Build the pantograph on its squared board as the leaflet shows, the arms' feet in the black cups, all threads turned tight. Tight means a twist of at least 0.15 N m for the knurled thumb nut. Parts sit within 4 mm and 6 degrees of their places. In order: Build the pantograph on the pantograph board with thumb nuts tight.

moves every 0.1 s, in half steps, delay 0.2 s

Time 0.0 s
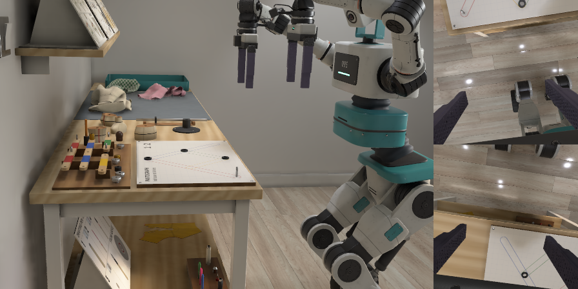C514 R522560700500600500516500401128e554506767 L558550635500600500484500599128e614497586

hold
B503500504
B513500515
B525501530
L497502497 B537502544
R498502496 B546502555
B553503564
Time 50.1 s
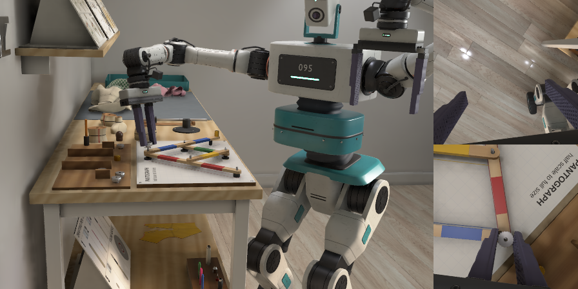C514 R447601637518597481429500430025e459536721 L592550539500600500423500564128e657504571

hold
R500502500
hold
hold
R500500500501500499510
hold
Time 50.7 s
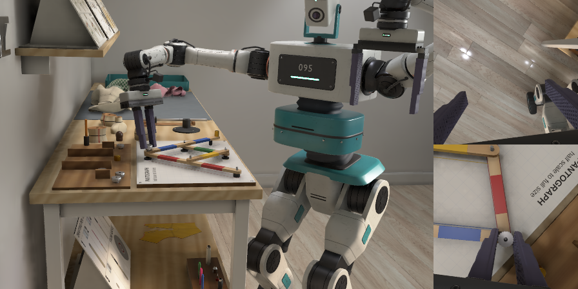C514 R447603637518597481429499430025e459537721 L592550539500600500423500564128e657504571

hold
hold
hold
hold
R500500500506500505500
R499500501516500515500
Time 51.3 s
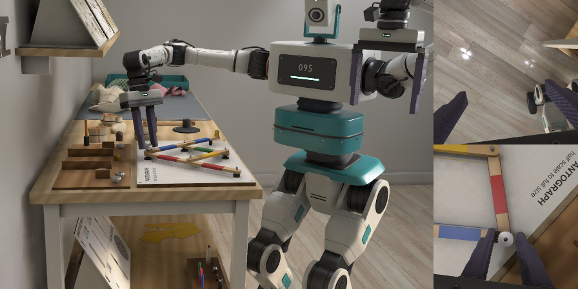C514 R447603637518597481429500430035e459537721 L592550539500600500423500564128e657504571

R499500501522500523500
R497504503525500526500
R496502502521500519500
hold
hold
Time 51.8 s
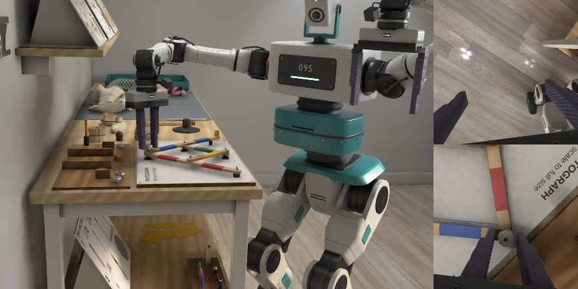C514 R447604637502600498429500430035e459534714 L592550539500600500423500564128e657504571

hold
R500500500500500500465
hold
hold
hold
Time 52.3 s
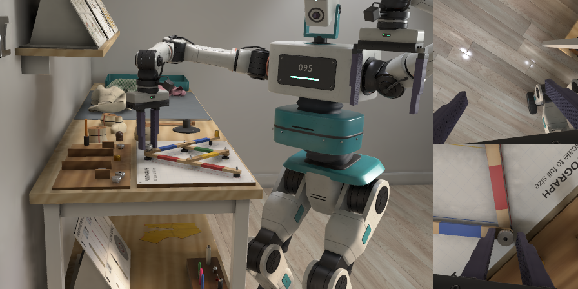C514 R447604637500600500429500430035e459533711 L592550539500600500423500564128e657504571

hold
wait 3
R501500499500546500500
R501500499500592500500
R500500500500608500500e501490501
R500502500500608500500
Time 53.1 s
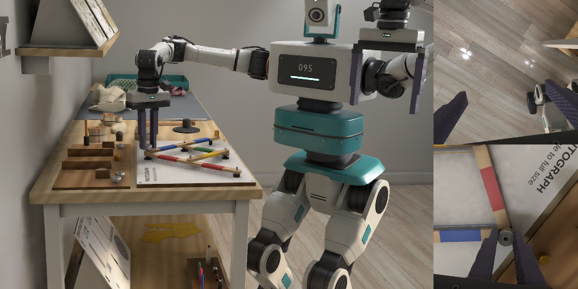C514 R447604637500600501414500449025e459533711 L592550539500600500423500564128e657504571

R500502500500608500500
R500502500500610500500
R500502500500610500500
R500502500500610500500
R500502500499610501500e501490501
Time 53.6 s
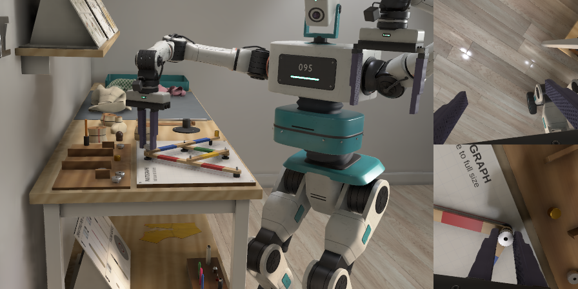C514 R447604637500600501412500547025e459532711 L592550539500600500423500564128e657504571

R500502500499610501500
R500502500500610500500
R500502500500610500500
R500502500500608500500
R500502500500608500500e501492499
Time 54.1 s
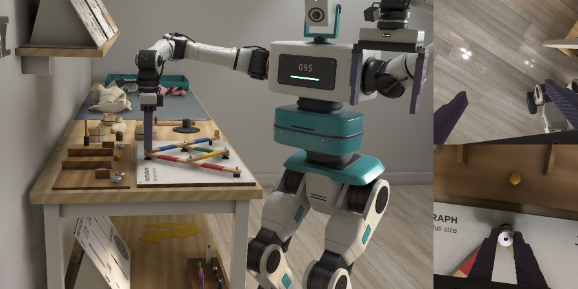C514 R447604637500600500496500600025e459530711 L592550539500600500423500564128e657504571

R500502500500610500500
R500502500500610500500
R500502500500610500500
R500502500500602500510
R500502500500564500500
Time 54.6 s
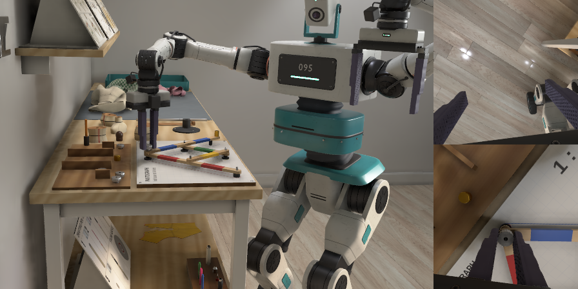C514 R447604637500600500583500555025e459529711 L592550539500600500423500564128e657504571

hold
hold
R500500500
hold
R500498500500492500500e501492499
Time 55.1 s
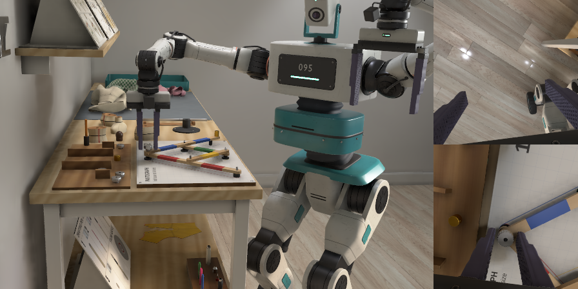C514 R447604637500600500598500519035e459529711 L592550539500600500423500564128e657504571

R500500500500456500500
R500500500500418500500
R500500500500400500500
R500500500500396500500
R500500500500396500500
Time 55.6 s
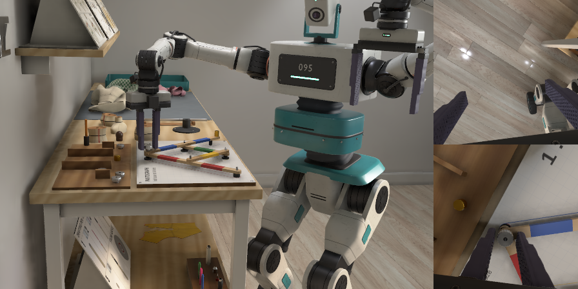C514 R447604637500600500582500558035e459529711 L592550539500600500423500564128e657504571

R500500500500396500500e500500500
R500500500500396500500
R500500500500396500500
R500500500500396500500
R500500500500398500500
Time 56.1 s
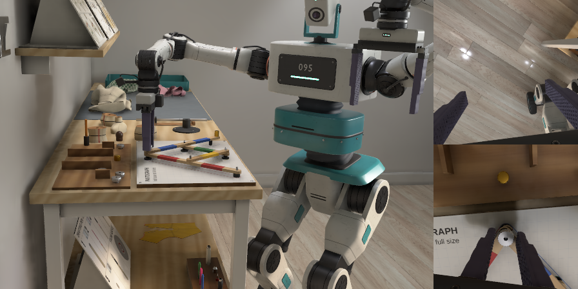C514 R447604637500600500497500600035e459530711 L592550539500600500423500564128e657504571

R500500500500398500500e500500500
R500500500500396500500
R500500500500396500500
R500500500500396500500
R500500500500396500500e500502503
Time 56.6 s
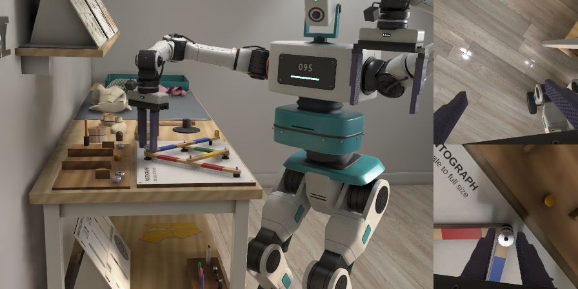C514 R447604637500600500415500553035e459531711 L592550539500600500423500564128e657504571

R500500500500396500500
R500500500500396500500
R499500501500396500500
R500500500500396500500e500498500
R500500500500396500500
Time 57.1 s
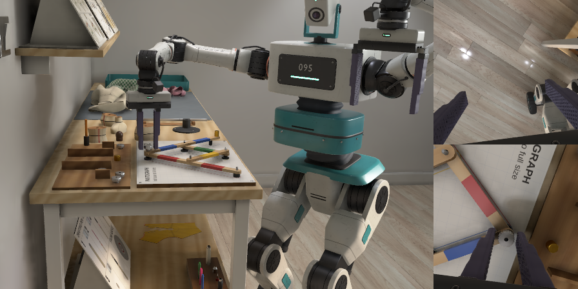C514 R447604637500600500409500459035e459533711 L592550539500600500423500564128e657504571

R500500500500396500500
R500502500501398499500
R500500500501398499500
R499500499500396500500e500500500
R500500500500396500500
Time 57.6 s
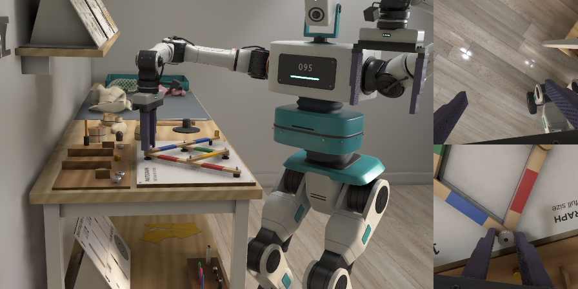C514 R447604637500600500483500402035e458534712 L592550539500600500423500564128e657504571

R500500500500396500500
R500500500500396500500
R499500501500404500500
R500500500500440500500
R500500500500478500500
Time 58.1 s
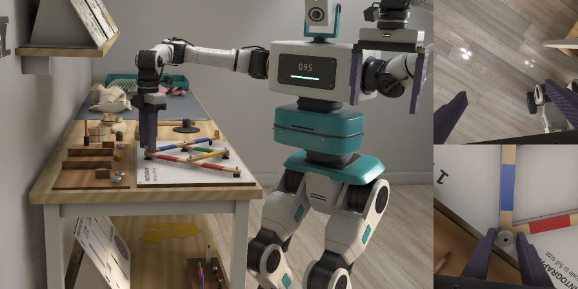C514 R447604637500600500572500431035e458535712 L592550539500600500423500564128e657504571

Re501490499
R500500500500500500465
hold
hold
hold
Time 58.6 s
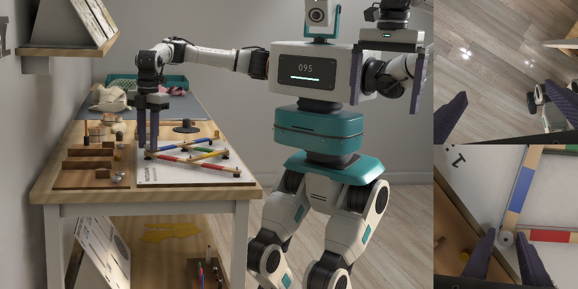C514 R447604637500600500584500445033e458534712 L592550539500600500423500564128e657505571

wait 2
R500500500500544500500
R500500500500588500500
R500500500500604500500
R500500500500604500500
R500500500500604500500
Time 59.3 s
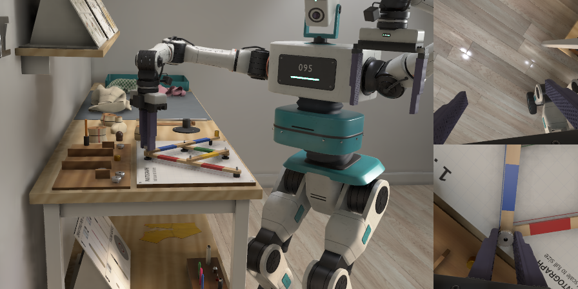C514 R447604637500600500562500421025e458534712 L592550539500600500423500564128e657504571

R500500500500604500500e500494497
R500500500500604500500
R500500500500604500500
R500500500500604500500
R500500500500604500500e501492499
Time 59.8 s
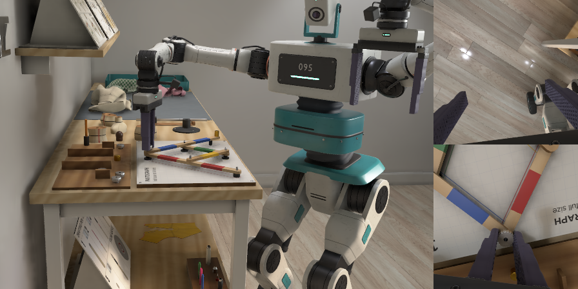C514 R447604637500600500469500405025e458533711 L592550539500600500423500564128e657504571

R500500500500604500500
R500500500500604500500
R500500500500604500500
R500500500500604500500
R500500500500604500500e501492501
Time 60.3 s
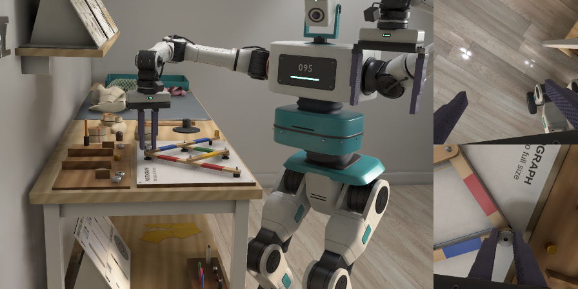C514 R447604637500600500404500474025e459532711 L592550539500600500423500564128e657504571

R500500500500604500500
R501500499500604500500
R501500499500604500500
R500500500500604500500
R500500500500604500500e502492504
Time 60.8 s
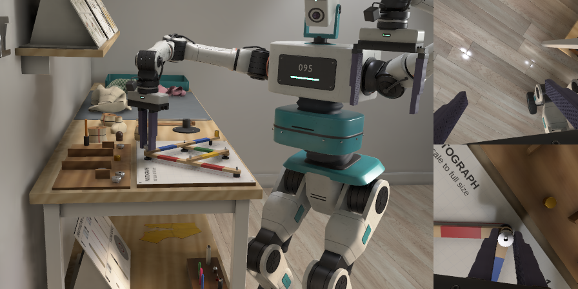C514 R447604637500600501425500566025e459531711 L592550539500600500423500564128e657505571

R500500500500604500500
R501500499500604500500
R500500500500604500500
R500500500499604501500e501492501
R500500500500604500500
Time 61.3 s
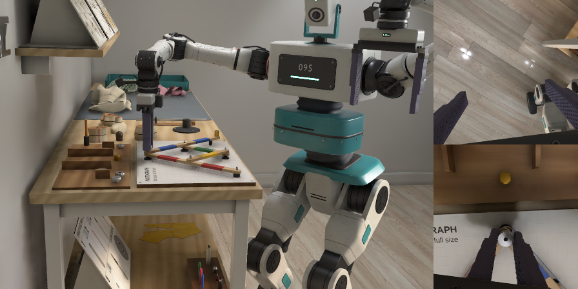C514 R447604637500600500513500599025e459530711 L592550539500600500423500564128e657504571

R500500500500604500500
R500500500500604500500
R500500500500596500510
R500500500500560500500
R500500500500522500500
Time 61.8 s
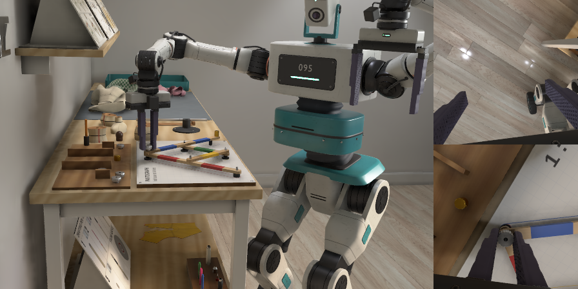C514 R447604637500600500590500544025e459529711 L592550539500600500423500564128e657504571

hold
hold
hold
R500502500500492500500
R500502500500456500500e500498500
